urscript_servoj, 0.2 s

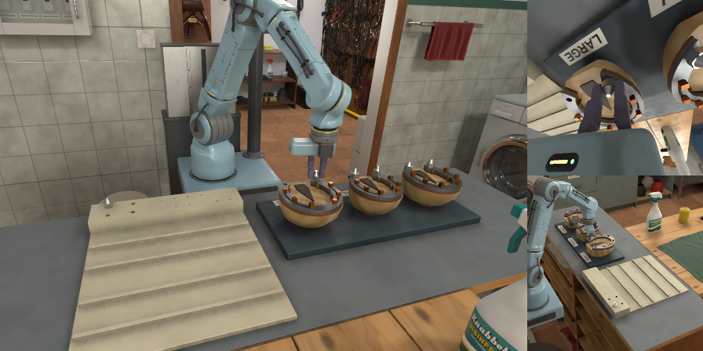R joints -30 21 -6 110 -11 59 20, 466 193 120, -2 1 -100, 26 97 1, 17. Torso joints 437. Base. Camera 1159 -196 486, -85 30 -44, 31 95 3
servoj([-0.5247, 0.3688, -0.1123, 1.9138, -0.1986, 1.0213, 0.3577])
rq_move(196)
set_torso([0.437])
set_base([0.000, 0.000, 0.0000])

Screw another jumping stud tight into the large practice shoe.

servoj([-0.6078, 0.3864, -0.2264, 1.9078, -0.1505, 1.0260, 0.7814])
rq_move(255)
